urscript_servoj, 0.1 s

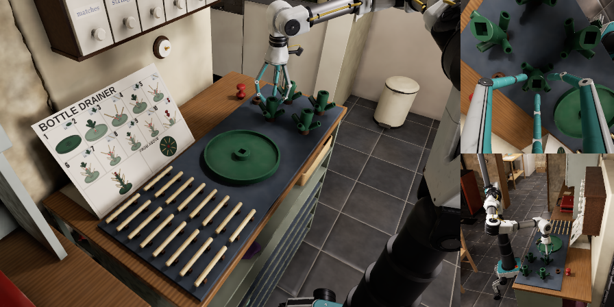R joints 45 89 -59 114 83 -77 -60, 410 -532 109, 0 0 -100, 7 100 0, 51, tips 0 -32 200, 28 16 199, -28 16 199. Torso joints 491. Camera 333 480 723, 17 -73 -66, -97 -23 0
servoj([0.7767, 1.5563, -1.0341, 1.9952, 1.4456, -1.3426, -1.0502])
rq_move(180)
set_thumb([0.000, -0.032, 0.200])
set_index([0.028, 0.016, 0.199])
set_middle([-0.028, 0.016, 0.199])
set_torso([0.491])

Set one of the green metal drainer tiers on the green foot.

servoj([0.7566, 1.5476, -1.0493, 1.9857, 1.4244, -1.3106, -1.0469])
set_thumb([0.000, -0.032, 0.199])
